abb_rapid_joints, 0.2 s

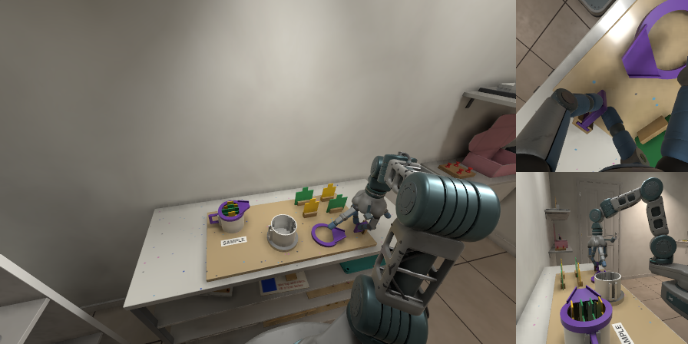R joints 70 -36 7 111 -1 62 -33, 401 -340 940, 0 0 -100, 100 0 0, 6, tips 0 -12 158, 124 0 138, 0 12 159, -124 0 138. Torso joints 534. Camera 26 144 1523, 79 -17 -58, -21 -98 0
MoveAbsJ [69.8,-36.2,6.8,110.7,-0.8,62.4,-32.7], vmax, fine, tool0;
g_MoveTo 5.5;
Set_thumb [0.0,-12.2,157.9];
Set_index [124.0,0.0,137.9];
Set_middle [0.0,12.3,158.5];
Set_ring [-124.1,0.0,137.9];
Set_torso [533.9];

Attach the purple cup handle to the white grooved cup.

MoveAbsJ [71.0,-37.9,5.7,106.9,-1.0,67.2,-32.1], vmax, fine, tool0;
g_MoveTo 0.0;
Set_thumb [0.0,6.4,145.9];
Set_index [117.4,0.0,143.5];
Set_middle [0.0,-15.8,138.5];
Set_ring [-117.4,0.0,143.5];
